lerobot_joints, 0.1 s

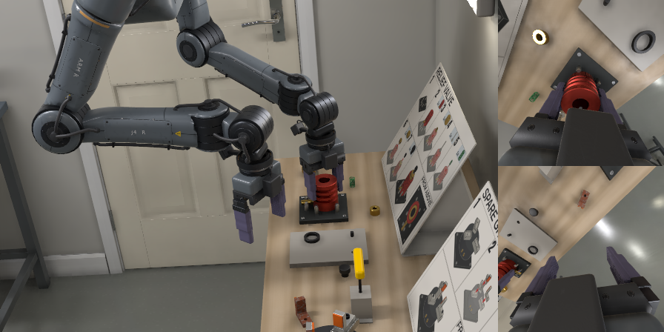R joints -37 0 1 127 16 -90 18, 221 -270 183, 0 0 -100, -57 -82 0, 94. L joints 0 3 -35 80 -13 -78 -15, 342 40 59, 0 0 -100, -89 -46 0, 60. Torso joints 718. Base. Camera 366 -1561 1043, -11 87 -49, 99 6 -11
{"right_j1.pos": -36.6, "right_j2.pos": -0.4, "right_j3.pos": 0.5, "right_j4.pos": 127.0, "right_j5.pos": 16.2, "right_j6.pos": -90.4, "right_j7.pos": 18.2, "right_grip.pos": 100, "left_j1.pos": 0.1, "left_j2.pos": 3.4, "left_j3.pos": -34.9, "left_j4.pos": 80.3, "left_j5.pos": -13.3, "left_j6.pos": -78.1, "left_j7.pos": -14.6, "left_grip.pos": 64, "t1.pos": 718.0, "forward.pos": 0.0, "left.pos": 0.0, "turn_left.pos": 0.0}

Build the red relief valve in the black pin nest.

{"right_j1.pos": -36.6, "right_j2.pos": -0.4, "right_j3.pos": 0.5, "right_j4.pos": 127.0, "right_j5.pos": 16.2, "right_j6.pos": -90.4, "right_j7.pos": 18.1, "right_grip.pos": 100, "left_j1.pos": 0.2, "left_j2.pos": 3.4, "left_j3.pos": -35.0, "left_j4.pos": 79.9, "left_j5.pos": -13.3, "left_j6.pos": -77.7, "left_j7.pos": -14.5, "left_grip.pos": 54, "t1.pos": 718.1, "forward.pos": 0.0, "left.pos": 0.2, "turn_left.pos": 0.0}
